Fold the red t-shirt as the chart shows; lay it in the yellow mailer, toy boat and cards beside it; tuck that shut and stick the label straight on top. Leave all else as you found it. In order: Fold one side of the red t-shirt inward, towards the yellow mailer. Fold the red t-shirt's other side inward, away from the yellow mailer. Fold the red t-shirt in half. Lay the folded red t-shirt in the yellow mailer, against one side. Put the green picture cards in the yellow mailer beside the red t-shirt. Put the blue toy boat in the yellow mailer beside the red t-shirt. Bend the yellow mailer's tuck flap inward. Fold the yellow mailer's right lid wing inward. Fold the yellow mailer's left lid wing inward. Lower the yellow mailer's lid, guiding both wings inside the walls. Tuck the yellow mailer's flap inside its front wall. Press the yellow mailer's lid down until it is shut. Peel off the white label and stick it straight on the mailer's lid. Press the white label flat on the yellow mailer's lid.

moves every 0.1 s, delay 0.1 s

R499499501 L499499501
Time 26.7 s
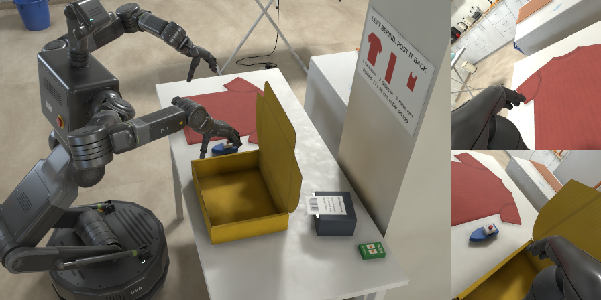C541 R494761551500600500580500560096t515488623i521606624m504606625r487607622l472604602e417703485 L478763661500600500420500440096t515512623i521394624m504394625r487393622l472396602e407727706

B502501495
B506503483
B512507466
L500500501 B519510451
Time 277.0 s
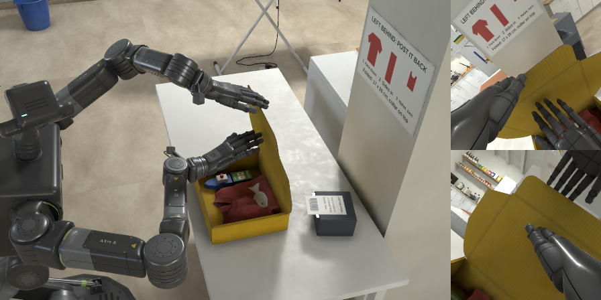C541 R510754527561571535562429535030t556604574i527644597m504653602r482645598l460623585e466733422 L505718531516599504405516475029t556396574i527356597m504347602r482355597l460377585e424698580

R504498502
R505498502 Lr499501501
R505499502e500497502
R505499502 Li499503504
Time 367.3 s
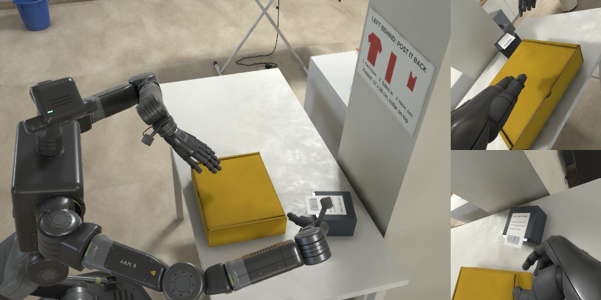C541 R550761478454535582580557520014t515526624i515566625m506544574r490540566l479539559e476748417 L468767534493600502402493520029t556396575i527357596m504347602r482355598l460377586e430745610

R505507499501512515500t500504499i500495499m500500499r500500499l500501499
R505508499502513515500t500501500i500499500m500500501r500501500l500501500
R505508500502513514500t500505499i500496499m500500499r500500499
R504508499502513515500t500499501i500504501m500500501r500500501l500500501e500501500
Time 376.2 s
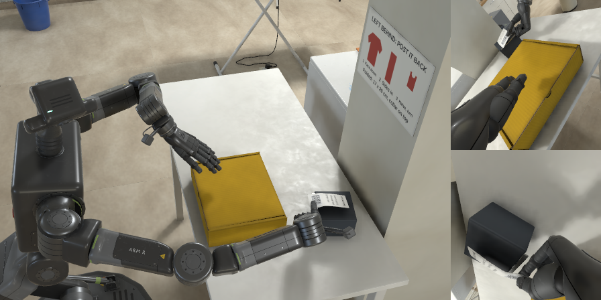C541 R564774500516506599499600494000t515539625i517549625m506545563r490543556l478542551e480750432 L468767534493600502402493520029t556396575i527357596m504347602r482355598l460377586e430745610

hold
hold
hold
hold
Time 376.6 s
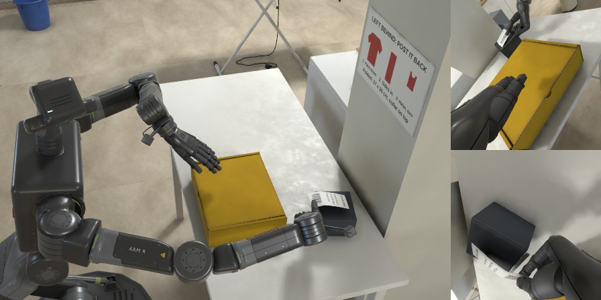C541 R564773500516506599499600494000t515539625i517549625m506545563r490543556l478542551e480750433 L468767534493600502402493520029t556396575i527357596m504347602r482355598l460377586e430745610

R498498500
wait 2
R495489500500499500500 L498495509500504501500
R492479500499498500500 L498492518500508501500
R489472501498498499500 L498490525500510502500
R485473502497497499500 L498491526500511502500
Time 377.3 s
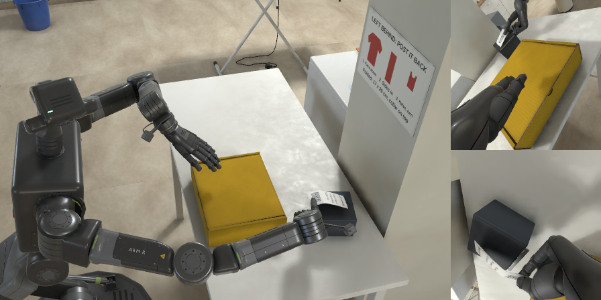C541 R563768500515506599499600494000t515539625i517549625m506545563r490543556l478542551e480748430 L468766538492600502404492526030t556396575i527357596m504347602r482355598l460377586e425744615

R478478505497496499500 L502493525501512502500
R472483507497495500500 L505495523501512502500
R466488509497495500500t504517493i501492496e495499479 L507496520501510502500
R464490510497496500500 L507497517500508501500
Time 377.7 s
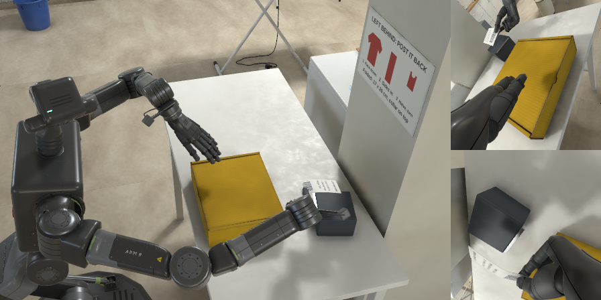C541 R554761502510511599501599489000t515539625i517549625m506545563r490543556l478542551e478747423 L469763548490599505410488541030t556396575i527357596m504347602r482355598l460377586e419745620

R462491510498496500500 L506498515500508501500
R461493511498496500500 L506498514501507501500
R461495510498496499500 L507499513501507501500
R462497509498496499500 L507499511501507500500
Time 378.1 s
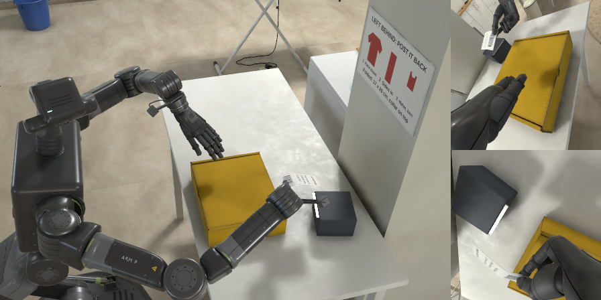C541 R539758507505514599502599486000t515539624i517549625m506545563r490543556l478542551e476747415 L472763554488599507415487550030t556396575i527357596m504347602r482355598l460377586e416745621

R463498508498496500500 L507500509500507500500
R465500507498497500500 L506500508501506501500
R466503506498497500500 L506500507501505501500
R466504505498497500500e495500489 L507500506501505501500
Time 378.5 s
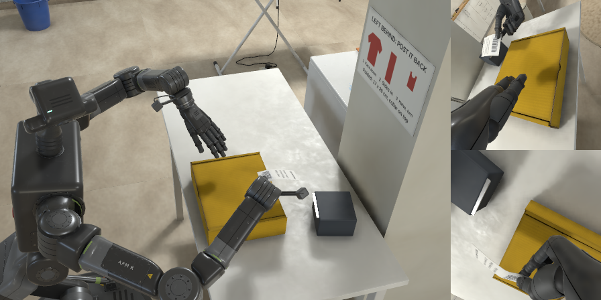C541 R525758510501517599503599483000t515539624i517549625m506545563r490543556l478542551e473748410 L475763558488599508420485558030t556396575i527357596m504347602r482355598l460377586e416746621

R466505505498497500500 L507500505501505501500
R466505505498497500500 L507501505501505501500
R466507505498497500500 L506501505501505500500
R466506505498497500500 L507501505500505500500
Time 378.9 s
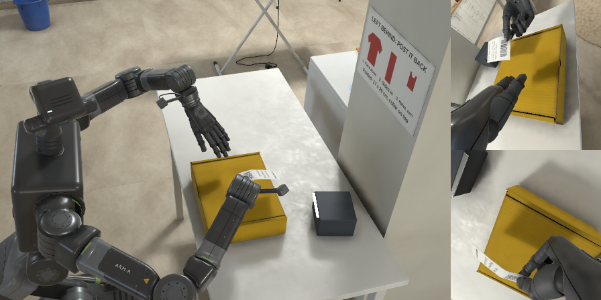C541 R512761512498520598503598481000t515539624i517549625m506545563r490543556l478542551e471749406 L478764560487599510424484563030t556396575i527357596m504347602r482355598l460377586e418746620

R466505506498497500500 L507501505500505500500
R468505505498497500500 L506500505500504500500
R479503503 L503500503
R490501501
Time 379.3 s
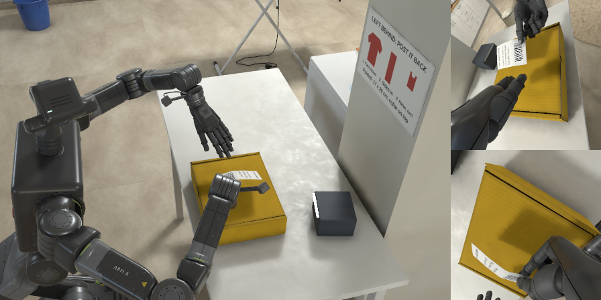C541 R499764514494522597504597478000t515539624i517549625m506545563r490543556l478542551e470750404 L481765562488599511428483567030t556396575i527357596m504347602r482355598l460377586e418747620

R498499500
hold
Rt505518494i501493497
hold
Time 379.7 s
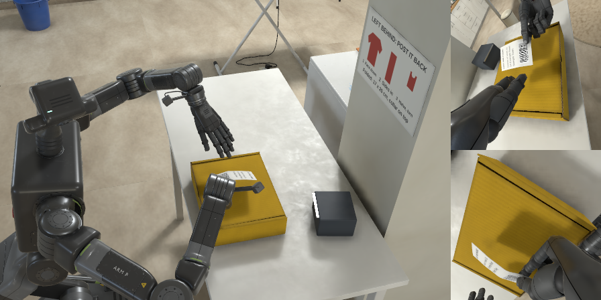C541 R498764514494522597504597478000t515539624i517549625m506545563r490543556l478542551e470750404 L481765562488599511428483568030t556396575i527357596m504347602r482355598l460377586e418747620

hold
R499501501498499499500 L501502498501502501500
R499504503496499498500 L503505496501504501500
R499506505495499497500 L504507494501505501500
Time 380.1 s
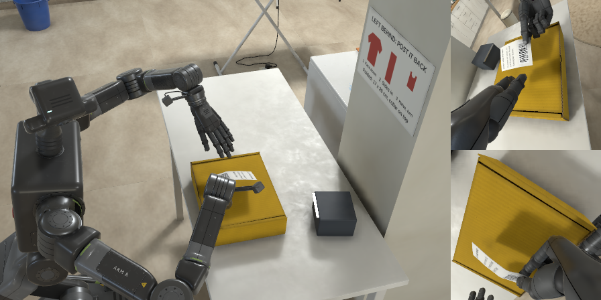C541 R498764514494523597505597477000t515540625i517550625m506545563r490543556l478542551e470749405 L481765562488599512429483568030t556396575i527357596m504347602r482355598l460377586e419747619

R499507505496499497500 L504507495501504501500
R499506504496499497500 L503507494501504501500
R498506504495499497500 L503508494501504500500
R499506504495499497500 L503508494501505500500
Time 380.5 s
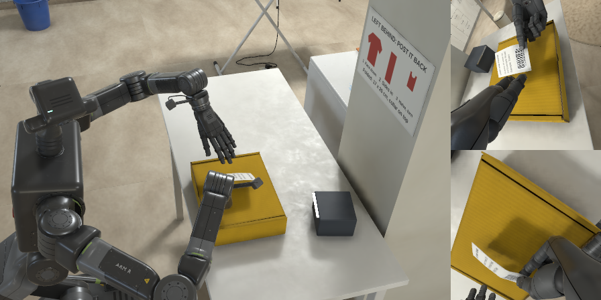C541 R498768516493530595509595471000t515540625i517550625m506545563r490543556l478542551e472749408 L484768560487598514434480573030t556396575i527357596m504347602r482355598l460377586e422748617

R499506504496499498500 L503507495501504501500
R499503503497499499500
L500501498500501500500
L499499500
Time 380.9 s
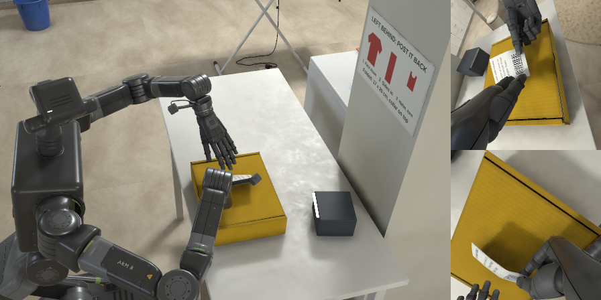C541 R498770518492535593512593466000t515540625i517550625m506545563r490543556l478542551e474748410 L485771558486598516437479575030t556396575i527357596m504347602r482355598l460377586e424749615

hold
hold
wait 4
R499500499
hold
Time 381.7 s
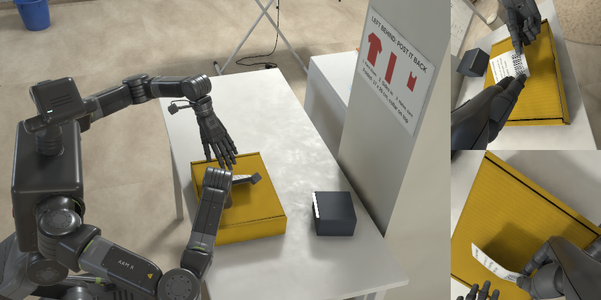C541 R498770518492535593512593466000t515540625i517550625m506545563r490543556l478542551e474748410 L485771558487598516438479575030t556396575i527357596m504347602r482355598l460377586e423749616

hold
hold
R499500500 L501500497
R499501500 L503501493
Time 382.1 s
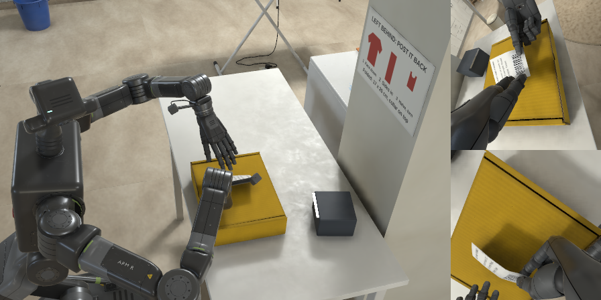C541 R498770518492535593512593466000t515540625i517550625m506545563r490543556l478542551e473748410 L485771558487598516438479575030t556396575i527357596m504347602r482355598l460377586e424749615

R500502499 L504501491
L503501491
R499501499 L503501492
R499501499 L503502492
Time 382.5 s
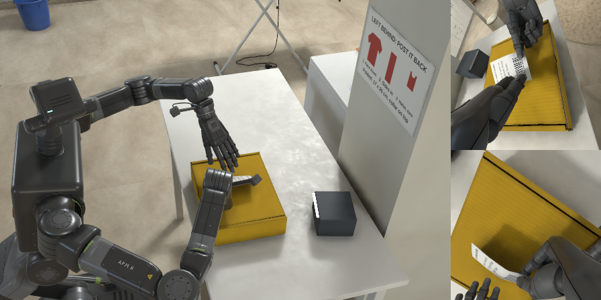C541 R498771517492535593512593466000t515540625i517550625m506545563r490543556l478542551e473749410 L487772555487598516438479575030t556396575i527357596m504347602r482355598l460377586e426749613

R499502499 L503502492
L503502492
R499500500 L502501495
hold
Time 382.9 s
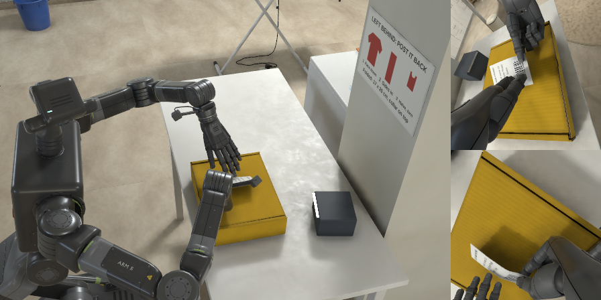C541 R498772517492535593512593466000t515540625i517550625m506545563r490543556l478542551e473749410 L488773552487598516438479575030t556396575i527357596m504347602r482355598l460377586e428750611

hold
hold
L499500499
L500502499
L500503498
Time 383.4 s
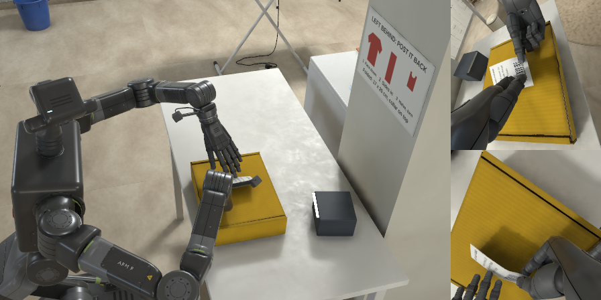C541 R498772517492535593512593466000t515540625i517550625m506545563r490543556l478542551e473749410 L488774552487598516438479575030t556396575i527357596m504347602r482355598l460377586e428750611

L500503499
L500503499
L500503499
L500503499
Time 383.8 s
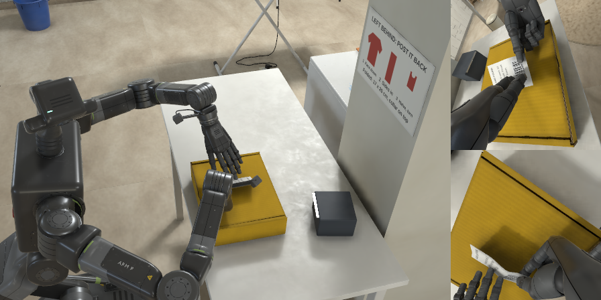C541 R498772517492535593512593466000t515540625i517550625m506545563r490543556l478542551e473749410 L489775551487598516438479575030t556396575i527357596m504346602r482355598l460377586e428751611

L500503499
L500504499
L499504499
L499504500m500501501e500499501
